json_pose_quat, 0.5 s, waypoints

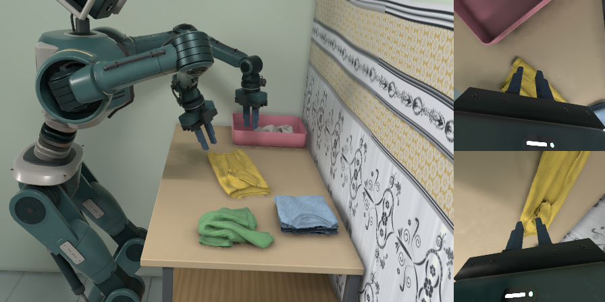R 394 0 122, 38 7 -92, 67 66 33, 26. L 547 219 116, 7 0 -100, 67 -74 5, 26. Base. Camera 336 -1390 646, 8 93 -37, 100 -6 6
{"right": {"position": [0.394, 0.000, 0.122], "rotation": [0.163, 0.394, 0.898, 0.110], "gripper": 0.026}, "left": {"position": [0.547, 0.219, 0.116], "rotation": [0.014, 0.933, 0.359, 0.034], "gripper": 0.026}, "base": [0.000, 0.000, 0.000]}

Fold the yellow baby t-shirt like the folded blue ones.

{"right": {"position": [0.408, 0.086, 0.091], "rotation": [0.211, 0.131, 0.967, 0.060]}, "left": {"position": [0.528, 0.218, 0.088], "rotation": [0.024, 0.962, 0.269, 0.035]}}
